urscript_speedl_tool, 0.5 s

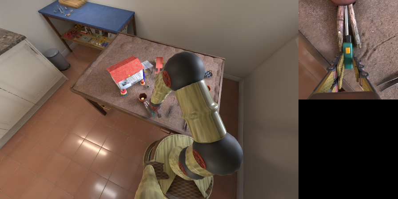R 31 904 341, -5 100 7, 86 1 50, 23. Base. Head 4 62. Camera 933, 0 88 47, 100 0 0

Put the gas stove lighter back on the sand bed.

speedl(in_tool([-0.018, 0.000, -0.006, 0.00, 0.00, 0.00]), a=5)
rq_move(228)
set_base([0.000, 0.000, 0.000])
set_head([0.00, 0.00])
